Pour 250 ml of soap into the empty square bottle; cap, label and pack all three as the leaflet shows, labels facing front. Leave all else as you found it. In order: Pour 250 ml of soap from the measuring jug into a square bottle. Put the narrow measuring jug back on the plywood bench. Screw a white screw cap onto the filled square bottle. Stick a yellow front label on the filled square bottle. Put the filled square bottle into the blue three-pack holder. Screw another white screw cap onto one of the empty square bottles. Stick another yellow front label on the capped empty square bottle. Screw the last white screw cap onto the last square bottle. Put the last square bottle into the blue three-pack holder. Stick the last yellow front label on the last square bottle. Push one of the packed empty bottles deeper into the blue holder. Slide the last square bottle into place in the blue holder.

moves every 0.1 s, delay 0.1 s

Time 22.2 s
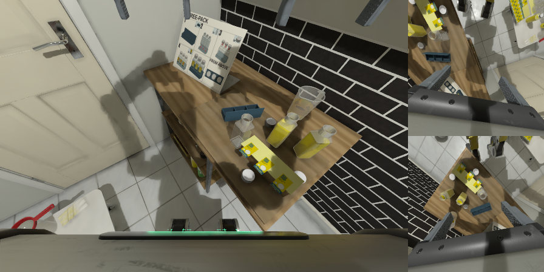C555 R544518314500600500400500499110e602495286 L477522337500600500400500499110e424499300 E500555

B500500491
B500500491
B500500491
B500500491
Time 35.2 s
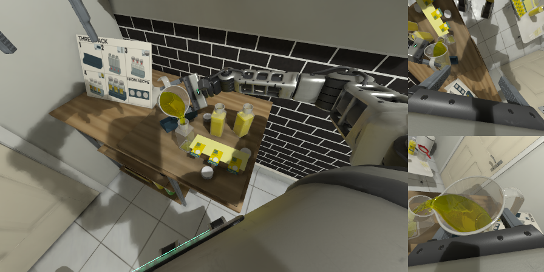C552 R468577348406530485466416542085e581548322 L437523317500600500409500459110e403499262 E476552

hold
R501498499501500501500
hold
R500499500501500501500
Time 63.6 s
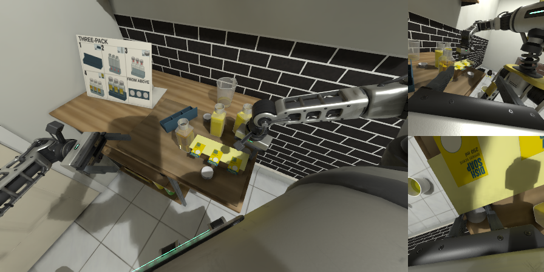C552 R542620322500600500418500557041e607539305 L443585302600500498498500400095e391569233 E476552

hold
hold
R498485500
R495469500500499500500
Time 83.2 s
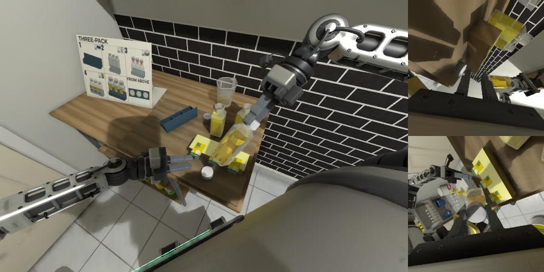C552 R531567314447577465560564549041e618528290 L490606306592527529517407534024e393564242 E476552

hold
L503499506
L506499513
L508499516
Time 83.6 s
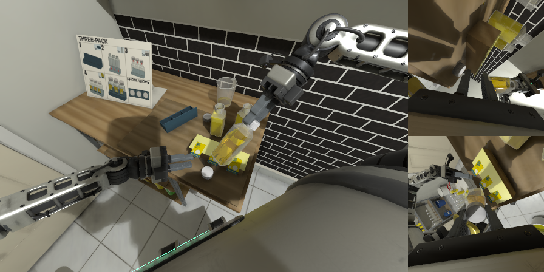C552 R531567314447577465560564549041e618528290 L491606309592527529517407534024e394564245 E476552

L507500514500501500497
L505500509
L502500504
hold
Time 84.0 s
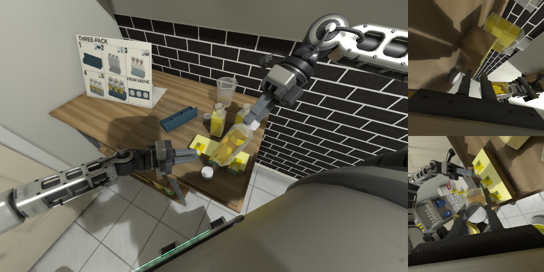C552 R531567314447577465560564549041e618528290 L493606313592527528517407533021e396565248 E476552

hold
L500500500500499500479
hold
hold
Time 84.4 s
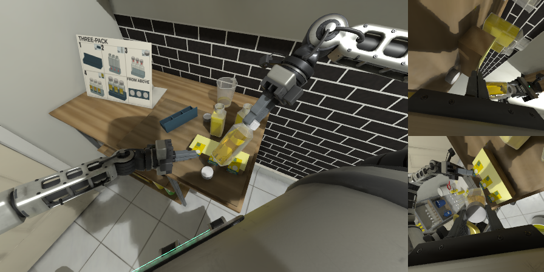C552 R531567314447577465560564549041e618528290 L493606313592527528516407533000e397565248 E476552

hold
hold
hold
hold
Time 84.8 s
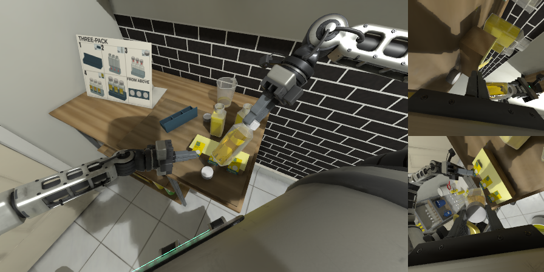C552 R531567314447577465560564549041e618528290 L493606313592527528517407534000e397565248 E476552

hold
L501492502
L502485504
L502478506
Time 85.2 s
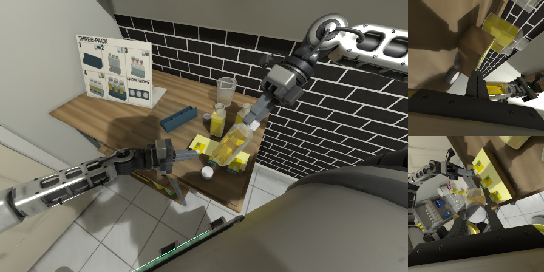C552 R531567314447577465560564549041e618528290 L494604313592527528517407534000e396564249 E476552

L502474505501502499500
L496468497505508496500
R497500500 L489463488509515492500
R483501502499499501500 L483458481512521488500
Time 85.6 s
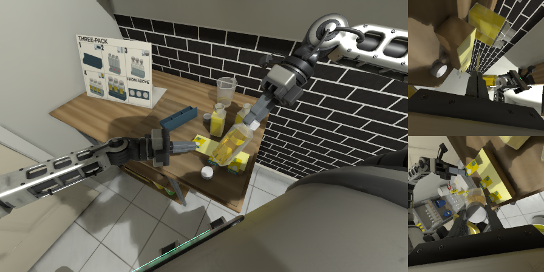C552 R531567314447577465560564549041e618528290 L493592313595522522515405528000e394559250 E476552

R468502505 L479457477514524486500
R460503507 L477457476516526485500
R459503507 L478460477515525486500e502495506
R460503507 L486474484510516491500
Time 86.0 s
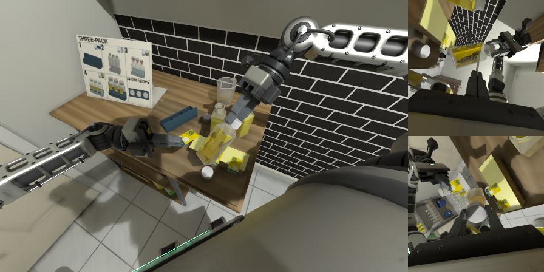C552 R515568316447576463559564549041e609525304 L483572302599500486500400501000e393559249 E476552

R462502507e471489530 L495490494
R476501505e481492518
R491499502e493497506
Re500502500
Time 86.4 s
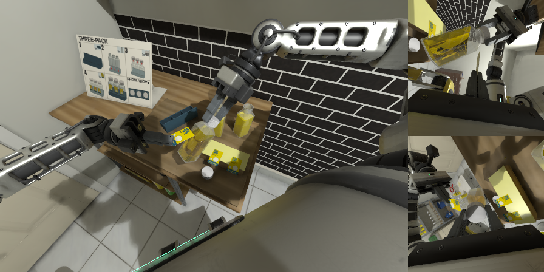C552 R505569318447576464559564549041e601522312 L482569301598497481497400498000e393558249 E476552

R501499499
hold
hold
hold
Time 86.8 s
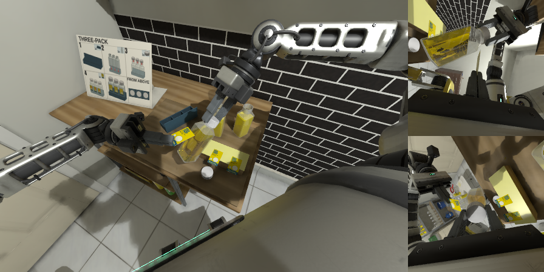C552 R505569318447576464559564549041e601522312 L482569301598497481497400498000e393558249 E476552

hold
L501500500
hold
hold
